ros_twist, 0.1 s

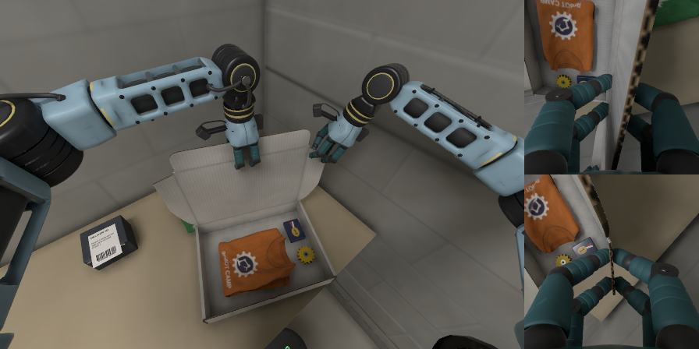R 527 -180 295, 11 35 -93, 97 -26 1, 0, tips 18 -6 131, 19 6 130, -19 8 131, -19 -4 131. L 495 22 313, 0 0 -100, 95 32 0, 0, tips 18 8 130, 19 -5 130, -19 -8 131, -19 4 130. Base. Head -3 49. Camera 132 -5 678, 66 -3 -75, -5 -100 0

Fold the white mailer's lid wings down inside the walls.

right_twist: {linear: {x: -0.019, y: 0.004, z: 0.000}, angular: {x: -0.02, y: 0.00, z: -0.57}}
right_gripper: {position: 0.000}
right_thumb: {thumb_x: 0.000, thumb_y: 0.000, thumb_z: 0.000}
right_index: {index_x: 0.000, index_y: 0.000, index_z: 0.000}
right_middle: {middle_x: 0.000, middle_y: 0.000, middle_z: 0.000}
right_ring: {ring_x: 0.000, ring_y: 0.000, ring_z: 0.000}
left_twist: {linear: {x: 0.000, y: 0.003, z: 0.000}, angular: {x: 0.00, y: 0.00, z: 0.00}}
left_gripper: {position: 0.000}
left_thumb: {thumb_x: 0.000, thumb_y: 0.000, thumb_z: 0.000}
left_index: {index_x: 0.000, index_y: 0.000, index_z: 0.000}
left_middle: {middle_x: 0.000, middle_y: 0.000, middle_z: 0.000}
left_ring: {ring_x: 0.000, ring_y: 0.000, ring_z: 0.000}
cmd_vel: {linear: {x: 0.000, y: 0.000}, angular: {z: 0.00}}
head: {pan: 0.00, tilt: 0.00}
